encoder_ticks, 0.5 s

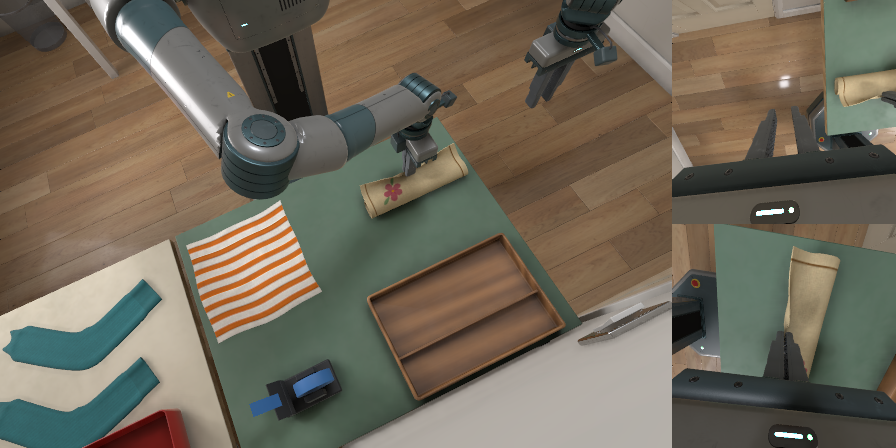R joints 87 -9 -115 98 -97 67 20, 419 163 821, 0 0 -100, 100 0 0, 3. L joints 101 77 -108 122 -93 82 -135, 460 442 959, 0 0 -100, 0 -100 0, 26. Torso joints 740. Base. Camera 841 -117 1702, -39 6 -92, 41 91 -11
3036,1941,745,3163,941,2808,2274,3,3192,2926,817,3437,996,2980,510,26,740,0,0,2048

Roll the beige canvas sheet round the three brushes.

3020,1927,730,3191,911,2805,2326,18,3191,2926,817,3437,995,2980,510,26,740,0,0,2048
